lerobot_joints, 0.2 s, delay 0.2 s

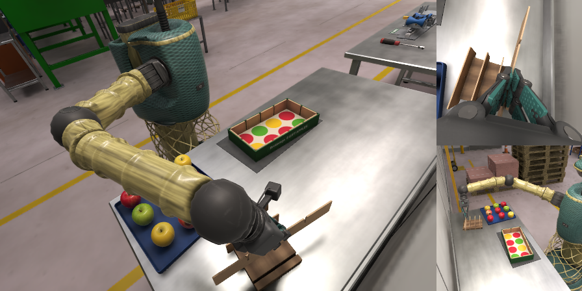R joints 114 57 65 63 128 79 -63, 888 -555 123, 20 42 -88, 90 -44 0, 2. Torso joints 499. Camera 966 -766 599, -51 54 -67, 80 58 -14
{"j1.pos": 114.5, "j2.pos": 57.0, "j3.pos": 64.9, "j4.pos": 62.5, "j5.pos": 128.1, "j6.pos": 79.1, "j7.pos": -63.0, "grip.pos": 2, "t1.pos": 499.3}

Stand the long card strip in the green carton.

{"j1.pos": 119.3, "j2.pos": 60.3, "j3.pos": 64.2, "j4.pos": 78.8, "j5.pos": 125.4, "j6.pos": 75.3, "j7.pos": -51.7, "grip.pos": 0, "t1.pos": 499.2}
